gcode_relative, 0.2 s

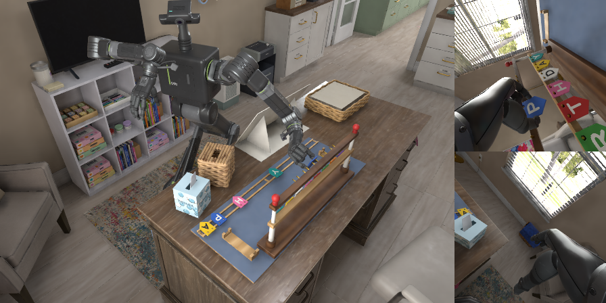R 430 76 1148, 0 0 -100, 100 0 0, 96, tips 15 -12 123, 21 106 124, 4 106 125, -13 107 122, -28 104 102. L 312 727 1007, 29 87 -40, -95 31 0, 26, tips 15 -19 124, 15 -75 125, 7 -45 63, -10 -43 56, -22 -42 51. Base. Camera 1325 866 1838, -70 -35 -62, -43 90 -1

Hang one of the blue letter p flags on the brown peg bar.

T2 G91 G1 X1.0 Y2.4 Z0.2 A0.0 B0.0 C0.0 S10.7
